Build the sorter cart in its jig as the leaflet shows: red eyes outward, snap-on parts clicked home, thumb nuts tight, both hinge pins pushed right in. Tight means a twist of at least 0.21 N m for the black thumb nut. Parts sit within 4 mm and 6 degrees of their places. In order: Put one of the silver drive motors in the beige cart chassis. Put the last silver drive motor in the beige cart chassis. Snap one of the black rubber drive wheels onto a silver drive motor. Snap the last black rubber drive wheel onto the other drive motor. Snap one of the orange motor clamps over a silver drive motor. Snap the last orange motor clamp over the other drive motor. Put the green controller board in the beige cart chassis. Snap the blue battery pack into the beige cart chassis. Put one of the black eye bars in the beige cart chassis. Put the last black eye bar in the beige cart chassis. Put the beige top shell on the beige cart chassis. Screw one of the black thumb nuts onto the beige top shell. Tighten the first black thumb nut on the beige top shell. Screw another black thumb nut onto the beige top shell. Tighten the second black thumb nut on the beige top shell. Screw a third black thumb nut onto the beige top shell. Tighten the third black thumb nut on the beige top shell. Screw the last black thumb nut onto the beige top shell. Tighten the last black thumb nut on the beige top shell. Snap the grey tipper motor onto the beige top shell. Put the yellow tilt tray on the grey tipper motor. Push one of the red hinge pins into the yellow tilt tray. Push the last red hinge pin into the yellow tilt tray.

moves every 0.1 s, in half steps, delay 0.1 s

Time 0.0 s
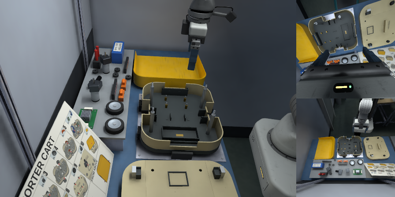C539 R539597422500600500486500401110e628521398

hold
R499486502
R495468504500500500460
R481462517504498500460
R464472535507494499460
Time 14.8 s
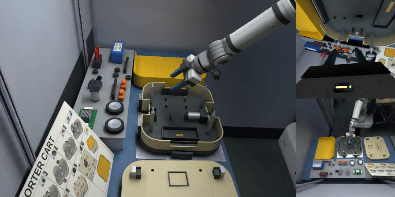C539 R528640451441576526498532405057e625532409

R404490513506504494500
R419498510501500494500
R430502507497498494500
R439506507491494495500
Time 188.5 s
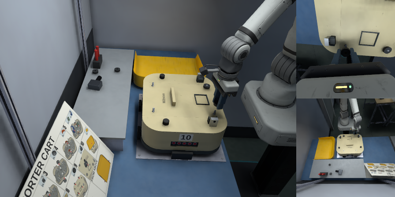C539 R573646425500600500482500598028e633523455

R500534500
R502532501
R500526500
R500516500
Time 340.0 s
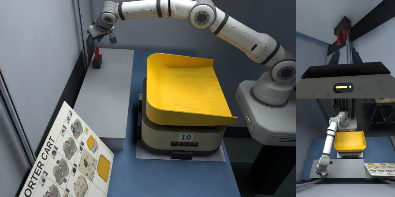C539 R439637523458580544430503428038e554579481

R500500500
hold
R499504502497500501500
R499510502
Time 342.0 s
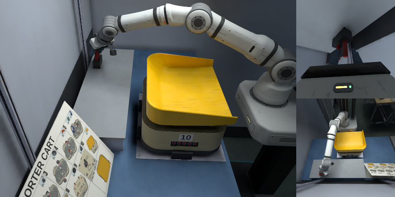C539 R439653523458581541430499429038e553584482

R500500500501500498462
R500502500
R500502500
hold
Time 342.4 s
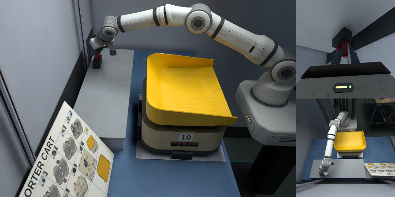C539 R439653523459581541430500429023e552584482

hold
hold
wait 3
R500478500
R500454500
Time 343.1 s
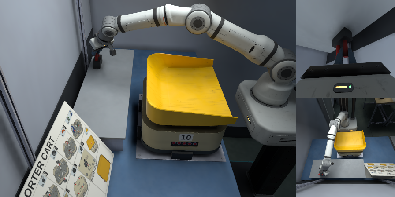C539 R439653523459581541430500429014e552584482

R502436501
R503430495
R510420478
R520408456
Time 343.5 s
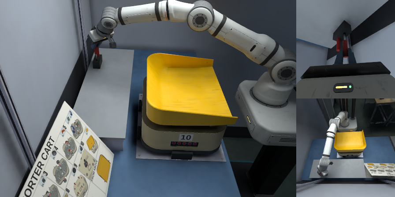C539 R439642523459581541430500429014e554581482

R537414429
R553430408
R563446395
R568458391499498497500
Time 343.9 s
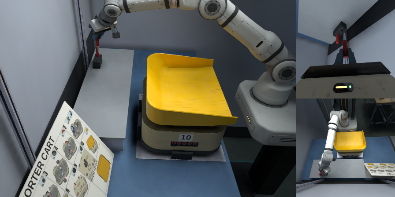C539 R446625510458581541430500429014e562564475

R572468391498494495500
R574476392501490489500
R577480392504482481500
R577486392505474475500
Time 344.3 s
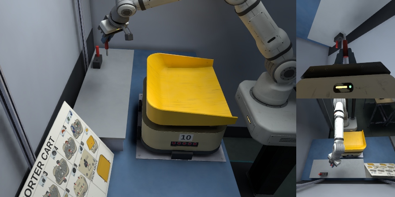C539 R460617487459582540433503426014e575548464

R577492394507466467500
R580494398510460462500
R577498403512456458500
R575500407515452456500
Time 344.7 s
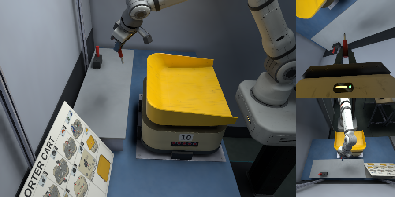C539 R477615465468588536454519413014e585541457

R573500410518450455500
R572502412518448455500
R574504413520448456500
R573506415522448457500
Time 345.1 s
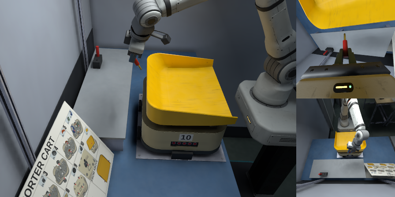C539 R492615447482591539495538408014e589539449

R573506415523448458500
R572508416524448456500
R573508419526448457500
R573510419527450460500
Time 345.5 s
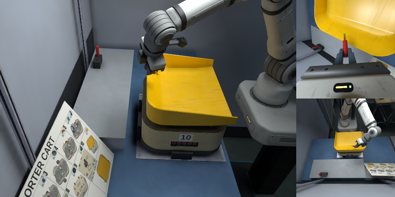C539 R507616429493587549541547422014e592539440

R573512419530450462500
R571514418531450465500
R571516418531452465500
R574518420532456467500
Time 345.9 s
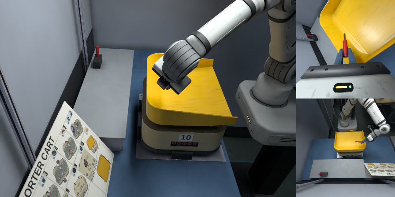C539 R522618412494577564577544454014e595542428

R578524418529460473500
R580530414527466476500
R583538413521474482500
R584546414517480486500
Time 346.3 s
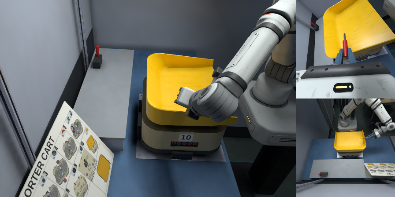C539 R538623395488563577594532489014e600546414

R587556422509486491500
R586566431506494494500
R582578452
R573586476
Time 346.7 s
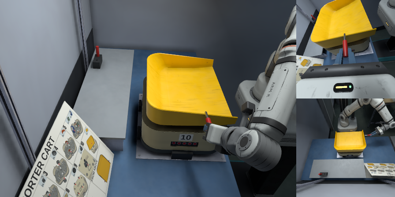C539 R556634379483557581597526502014e607554401

R552578518
R532560550
R514534561
R505514553
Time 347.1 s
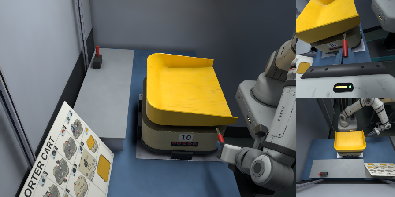C539 R568650380484556581597525502014e610557396

R500504530
R499500511
hold
hold
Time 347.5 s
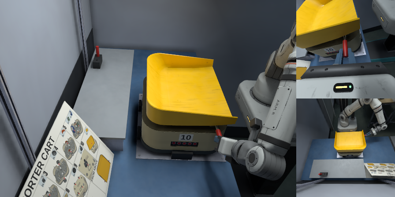C539 R568652387484557581597525501014e609554399

R499498502501498503500
R498498503
R499498511
R500500516
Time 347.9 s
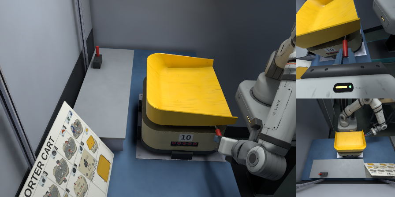C539 R568652388483556581596526502014e610554399

R501500519
R500500516
R499498511
R500498504
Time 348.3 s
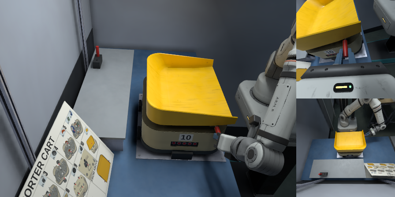C539 R568652391483557581596526502014e609552401

hold
hold
R501498510
R500498521
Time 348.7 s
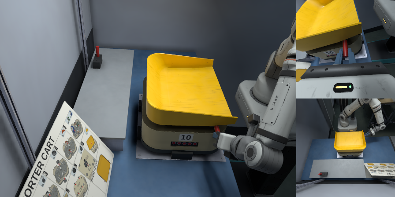C539 R568652392483557580596526502014e609552401

R499498527
R499498527
R500498525
R501498523503500499500
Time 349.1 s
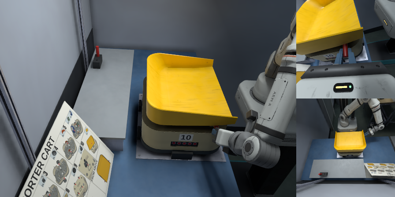C539 R568652396483557580596526502014e609550404

R500498516
hold
hold
R500498509502500501515
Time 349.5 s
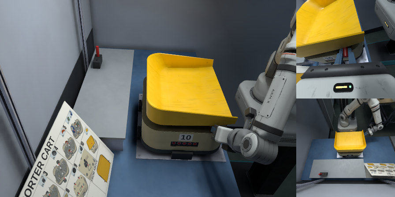C539 R568652399483557580597526502014e609549405

hold
hold
hold
hold
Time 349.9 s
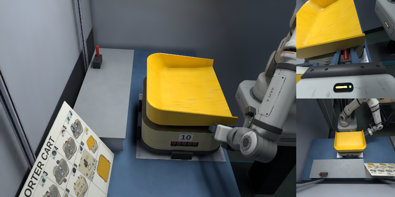C539 R568652400483557581596526502029e609548405

R501500498
hold
hold
R504486481
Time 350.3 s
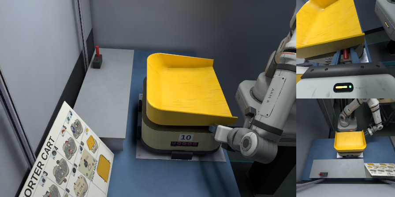C539 R568652400483556581596526502029e609549405

R507470463500500500508
R506452448
R495438451498502499500
R470424481497506498500
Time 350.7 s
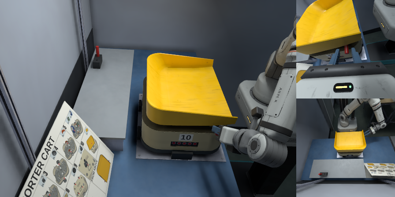C539 R569645392483556581596526502037e611548404

R444422519492508498500
R424432554488512498500
R418444573484518496500
R417460584478522495500
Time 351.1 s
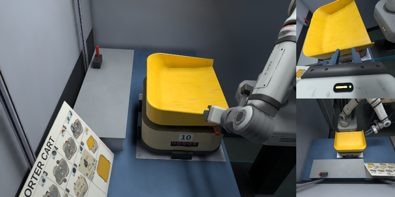C539 R557630397490562578597524493037e609543413

R418472589472526496500
R420478590469530499500
R421484589466532499500
R422490587464534503500
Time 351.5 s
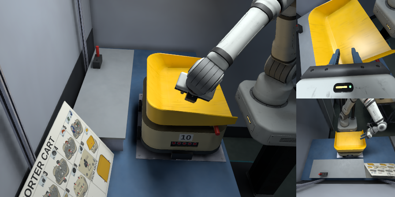C539 R540624415507577563594517469037e602538428

R424492588461536508500
R423494590459536512500
R423496590460536514500
R421500589462534518500
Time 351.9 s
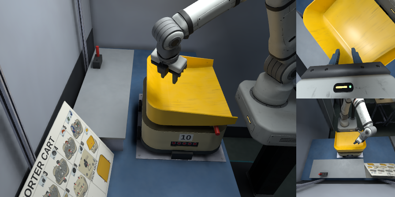C539 R523623433515592536581509442037e596536443

R418500589465534522500
R417500591468536525500
R417502591471536527500
R414504592472534530500
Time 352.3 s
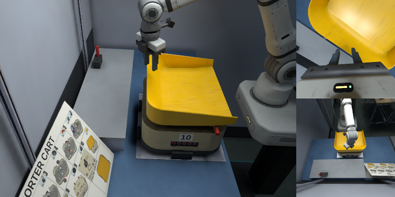C539 R506623452505599508562503422037e591536457

R414504592474534534500
R415506595478536536500
R414508596481536538500
R411508597486534538500
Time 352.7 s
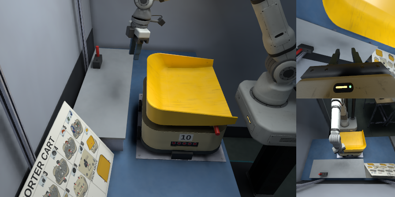C539 R488624472482598492540500408037e588538468

R410510599488534537500
R412512600492532535500
R413514603494528531500
R415516604496524528500
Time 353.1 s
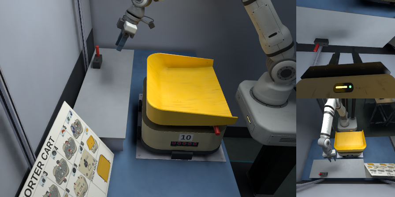C539 R470626493456590492517500401037e583543478

R414520605499520522500
R413524603500514516500
R415530599500510512500
R421536593501506507500
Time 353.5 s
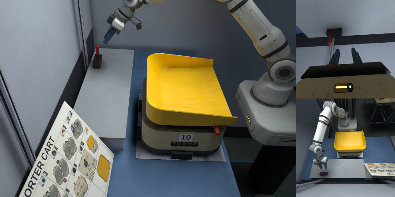C539 R452630516444583497504499400037e572555488

R428542584502504505500
R447544558
R466542532
R483524509
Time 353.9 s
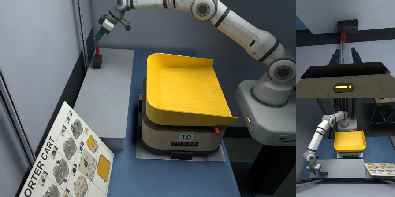C539 R439638532441581499501500400037e560576498

R496510500
hold
hold
hold
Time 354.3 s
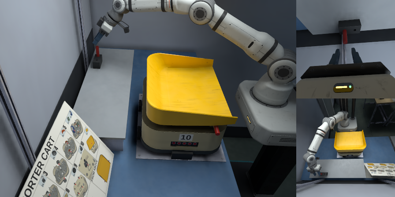C539 R438640532441581499501500400037e558581499

hold
R501514498
R501528498
R500540500
R500540500497500501500
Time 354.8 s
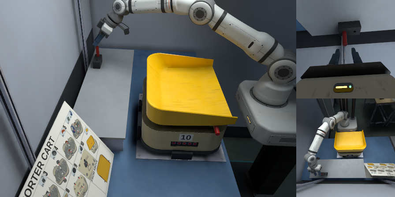C539 R438643532441581499501500400037e558582499

R503540499
R502534501
R500518500
hold
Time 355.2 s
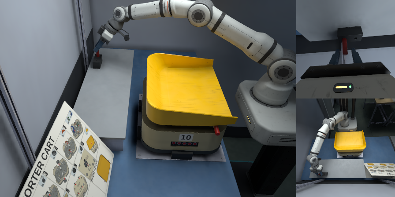C539 R438652532441581498501499400037e557584499

hold
hold
hold
R500502500500502500462
hold
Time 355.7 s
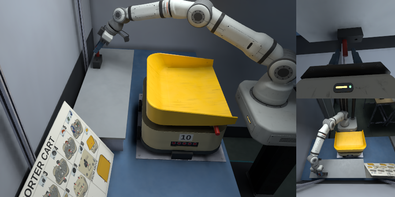C539 R438652532441581498501499400037e557584499

hold
hold
R502500501
hold
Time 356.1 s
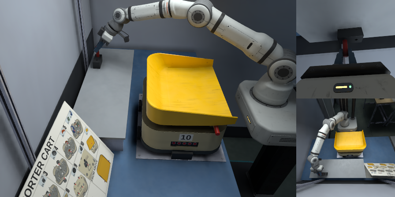C539 R438653532441581499500499400015e557584499

hold
R500496500
R500480500
R501458498
R503442499
